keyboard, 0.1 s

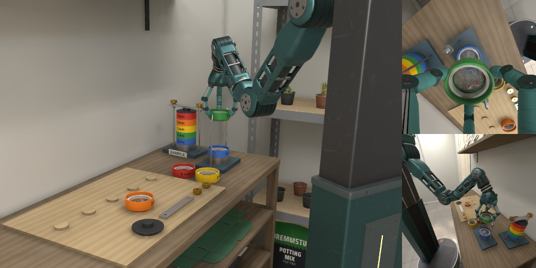R 73 298 1508, 0 100 0, 1 0 -100, 75, tips 0 -46 152, 40 23 152, -40 23 152. Base. Camera 509, 0 25 97, 100 -2 0

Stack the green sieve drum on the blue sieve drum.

> f19 x15
